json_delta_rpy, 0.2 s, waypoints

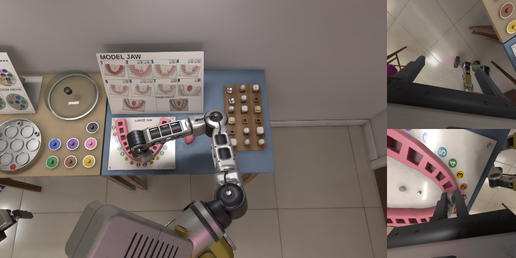R 410 -102 50, 0 0 -100, -99 15 0, 16. L 413 375 259, 0 0 -100, 0 -100 0, 110. Base. Camera 60 -99 1207, 26 -19 -95, -61 -79 -1

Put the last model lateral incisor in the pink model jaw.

{"right": {"position": {"x": -0.1, "y": -0.2, "z": -0.3}, "rotation": {"roll": 0.1, "pitch": 0.2, "yaw": 0.7}, "grip": 0.22}, "left": {"position": {"x": -0.8, "y": -0.3, "z": 0.5}}, "base": {"forward": -0.5, "left": 0.1, "turn_left": 0.0}}
